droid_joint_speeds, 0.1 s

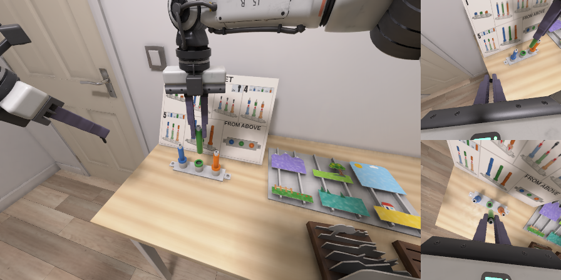R joints 126 11 -116 72 -51 87 62, 502 -59 1023, 0 -1 -100, -18 -98 1, 18. L joints 137 54 -123 105 -64 56 1, 529 190 1045, 42 -39 -82, -68 -73 0, 10. Torso joints 287. Base. Head -12 38. Camera 155 -18 1269, 77 -16 -62, -21 -98 0

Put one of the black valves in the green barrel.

[-0.21, -0.04, -0.08, -0.03, -0.12, -0.19, -0.02, 0.90, 0.00, 0.00, 0.00, 0.00, 0.00, 0.00, 0.00, 1.00, 0.000, 0.000, 0.000, 0.00, 0.00, 0.00]
